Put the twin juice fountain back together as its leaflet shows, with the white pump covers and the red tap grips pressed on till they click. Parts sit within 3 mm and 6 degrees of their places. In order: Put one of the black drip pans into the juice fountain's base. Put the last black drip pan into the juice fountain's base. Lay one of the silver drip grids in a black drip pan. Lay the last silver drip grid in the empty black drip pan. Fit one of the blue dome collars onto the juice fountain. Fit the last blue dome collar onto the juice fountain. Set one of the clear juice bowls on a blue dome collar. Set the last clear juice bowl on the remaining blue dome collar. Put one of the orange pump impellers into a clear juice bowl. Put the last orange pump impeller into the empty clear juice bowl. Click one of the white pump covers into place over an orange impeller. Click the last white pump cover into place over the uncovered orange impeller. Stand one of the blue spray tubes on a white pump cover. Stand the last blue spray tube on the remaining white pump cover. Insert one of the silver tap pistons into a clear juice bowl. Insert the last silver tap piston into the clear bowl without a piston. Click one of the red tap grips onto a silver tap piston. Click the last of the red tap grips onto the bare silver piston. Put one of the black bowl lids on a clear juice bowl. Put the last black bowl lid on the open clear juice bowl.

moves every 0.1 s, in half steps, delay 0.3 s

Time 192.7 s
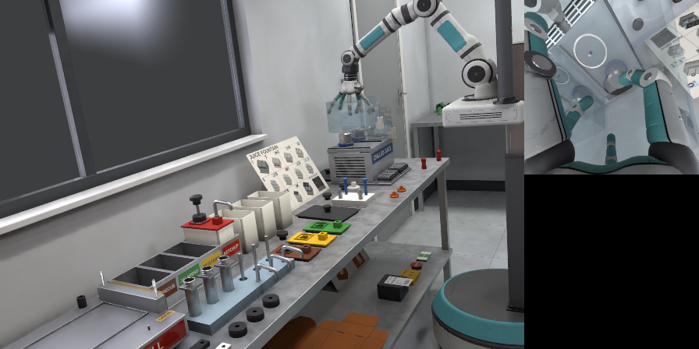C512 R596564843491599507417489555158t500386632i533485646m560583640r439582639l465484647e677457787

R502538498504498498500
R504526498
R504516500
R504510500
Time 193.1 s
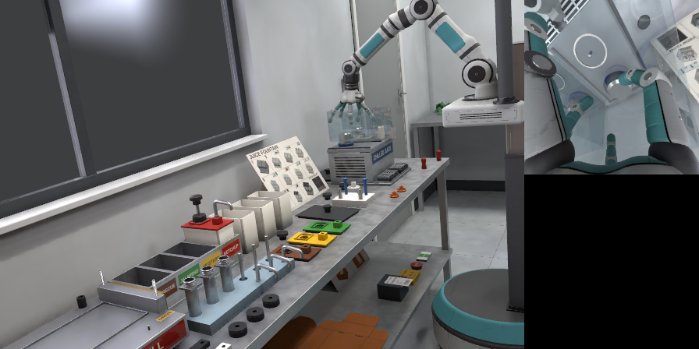C512 R595575842492599511417487554158t500386632i533485646m560583640r439582639l465484647e674459788

R502506500
R500500498500504498500
R500498496500506500500
R502498498500504502500
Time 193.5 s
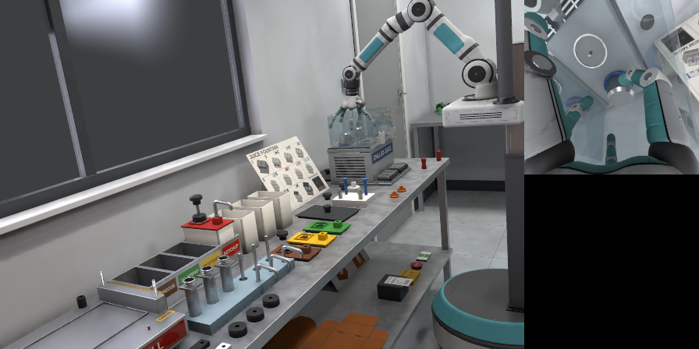C512 R595580842492599511416487554158t500386632i533485646m560583640r439583639l465484647e672461789

R504500500496502504500t500496495i511502501m509512489r492513489l493503499
R504502504494502506500i518504502r493513490l488505499
R506504506494504506500t500497495i519507502r493513490l486507499
R504502506496502504500t500497496i520508501m508511491r493512490l485506499
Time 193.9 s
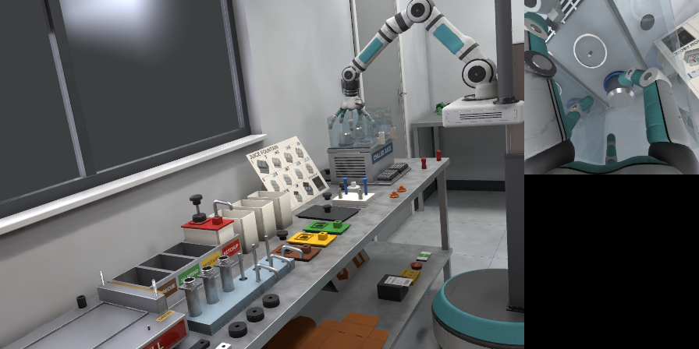C512 R595580841493599511417488555158t500386632i533485646m560583640r439583639l465485647e671461789

R502500506t500495496i518509500r492512490l485505500
R502498504t500491494i514508498m508508492r491510490l484502501
R502496502
hold
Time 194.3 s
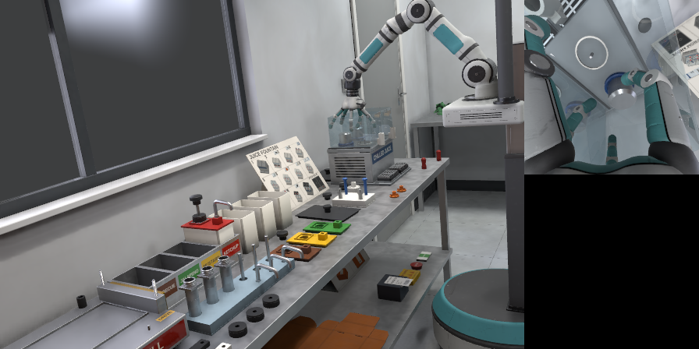C512 R596581842491599506417489555158t500389632i536489647m561586637r440586638l467492645e672462791

Rt500490493i511492500m509508492r490509491l487490502
Rt500488491i511490500m510507492r488508490l488488501
R500496504t500488491i511489500m511506492r487507490l489486500
R498496504502500504500t500488491i512491501r486509488l490489500
Rt500490492i515496501r486510488l489495499
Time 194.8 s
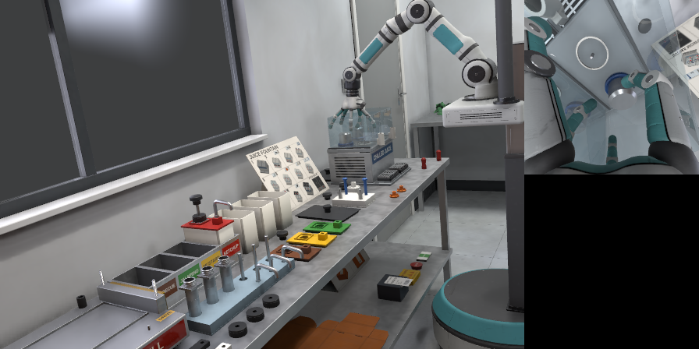C512 R596581842491599506417490556158t500389633i533491646m561586637r440586638l466491646e672462791

Rt500493494i518502502m510511491r488511489l486502500
hold
hold
Rt500517511i499506500m492491506r508491506l498506501
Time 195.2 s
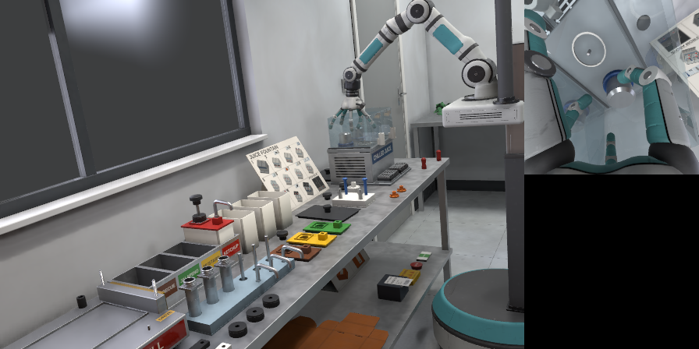C512 R595581843489599507418488555158t500384631i533482646m561581640r439581640l466480646e672462791

Rt500530516i496506500m488485507r512486507l501507501
Rt500533515i492507500m486482507r514482507l505507501
R504498500t500525507i490505499m489485503r512485503l508505500
Rt500516501i494502499m492490500r508489501l510504500
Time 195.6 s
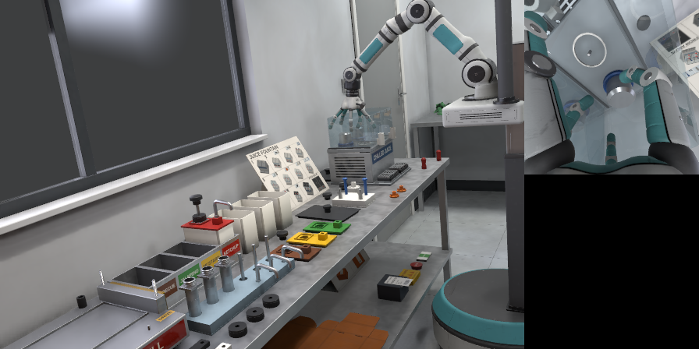C512 R595581843490599507418488555158t500386632i535484647m560582640r439582640l467484646e672462791

Rt500512500i494502500m494491500r507491500l505502500
Rt500511500i496501500m494492500r507491500l504501500
Rt500511500m493491500r507490500
Rt500511500m493491500r507490500
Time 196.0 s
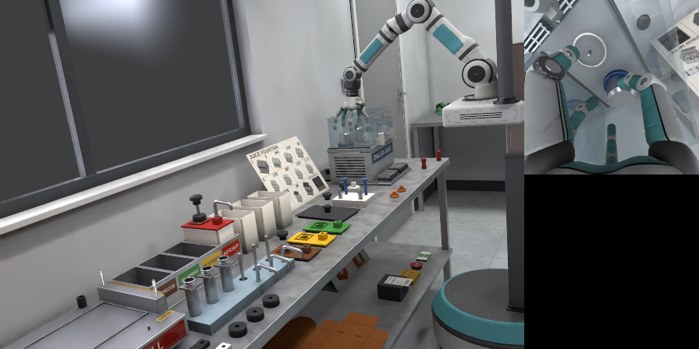C512 R595581843489599507418487555140t500422647i527491647m545562647r454563646l473491647e672462791

Rt500511500m493491500r507490500
Rt500511500m493491500r507490500
Rt500512500m493490500r507490500
Rt500512500m493490500r507490500
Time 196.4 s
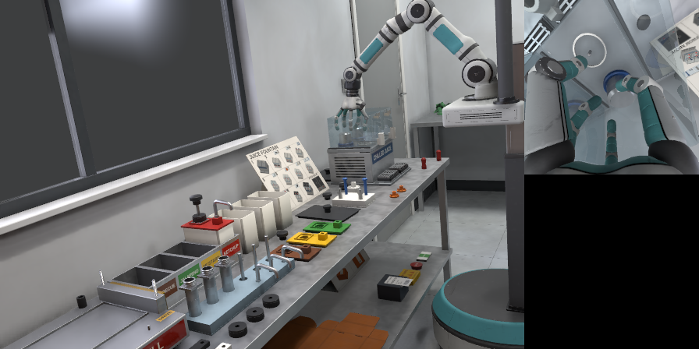C512 R595581843489599507418487555113t500435647i523492647m538552647r462552646l476492647e672462791

Rt500512500m493490500r507490500
Rt500511500m493490500r507490500
Rt500511500m493490500r507490500
Rt500511500m493490500r507490500
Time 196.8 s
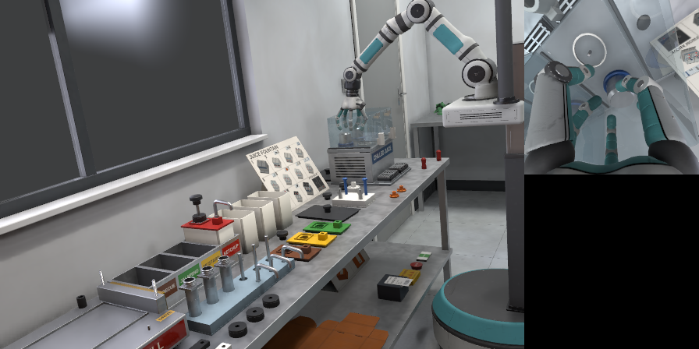C512 R595581843489599507418487555086t500449647i523492647m530542647r470541647l477492647e672462791

Rt500512500m493490500r507490500
Rt500512500m493490500r507490500
Rt500507497i491503495m494491496r506492496l510503495
Rt500519490i474509484m483477485r516478485l527509484
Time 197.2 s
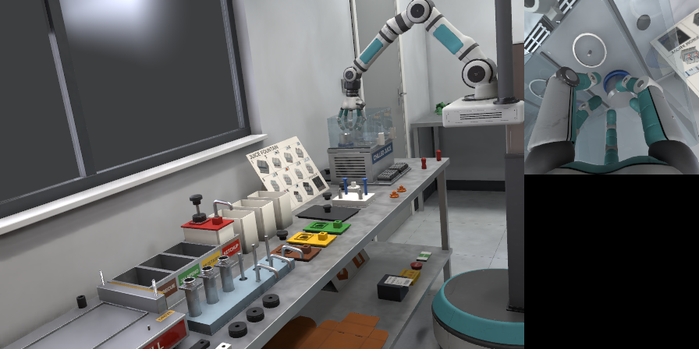C512 R595581843489599507418487555058t500463647i523492647m522531647r478529647l477492647e672462791

R502494500t500502500i501500500m499499500r501499500l499500500
R502476500t500498502i503499502m501501502r499502502l497499502
R502452500t500505498i495502497m495493497r505493497l505502497
R502424500t500497502i509497504m503504503r497505503l492498504
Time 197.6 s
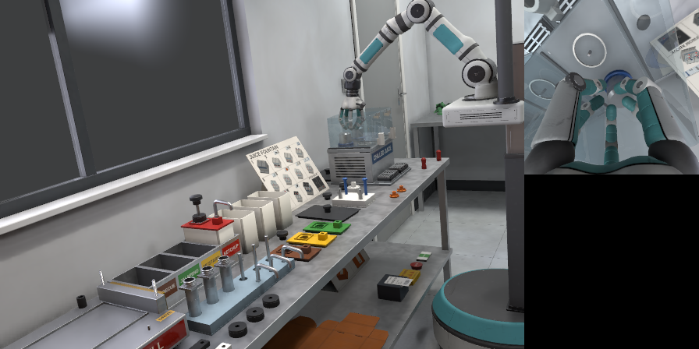C512 R595581843489599507418487555018t500481642i509497639m509513640r491512640l491497639e672462791

R504408496500502500500t500502499i500501500m498498499r501498499l500501500
R509416480498510498500t500494504i512496506m506508505r494508505l488496506
R513434460496520498500i507498503
R520448429496532498500r497504503
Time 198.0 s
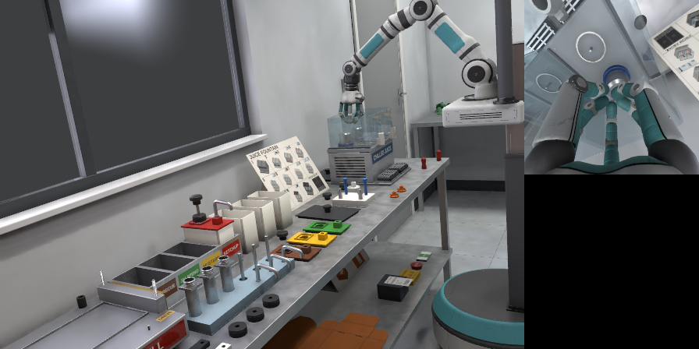C512 R595569843489599507418487556019t500480644i513496642m509513643r491513642l487496642e677457787

R527456403494544498500l497499501
R531462389494550498500
R533470385494554498500
R533494385492560496500
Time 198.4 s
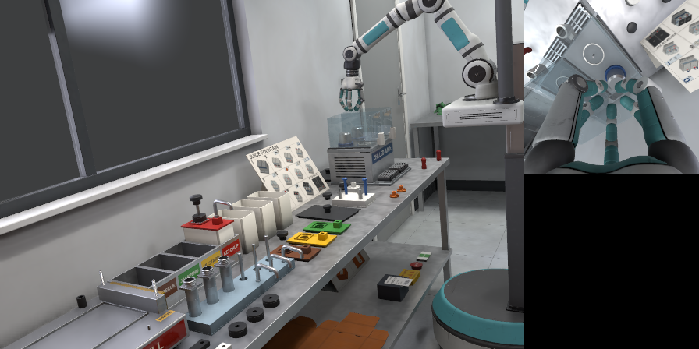C512 R597557834491599507427489567031t500476646i521493646m514519646r486519646l479493646e683452781

R531520387492564496500
R529550397494564496500
R527572407494564496500
R524588419496562496500
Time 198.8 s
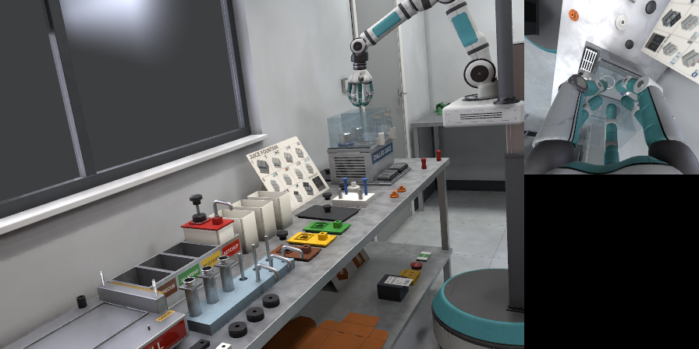C512 R604551809495600505460493591032t500476647i522493646m514519646r486519647l478493647e693447770

R522596429496558496500
R520602435496554496500
R518606439498552496500
R516606442500552496500
